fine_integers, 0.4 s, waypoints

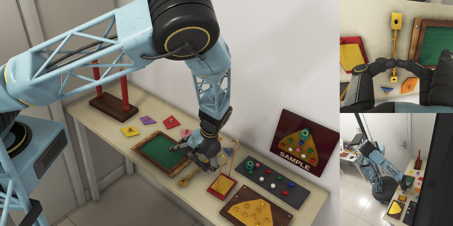R 417 -471 795, 8 13 -99, 48 87 15, 0, tips 0 -12 158, 30 116 164, 0 8 160, -30 115 164. Camera -355 -544 1635, 77 19 -61, 25 -97 1
41668,-47130,79520,7706,29957,2312,0,0,-1163,15777,3034,11639,16421,0,793,15990,-3035,11541,16395

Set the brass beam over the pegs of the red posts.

41847,-46934,77991,7762,30111,1657,1613,0,-2214,15861,3034,12138,16022,0,1946,15985,-3034,12433,15722
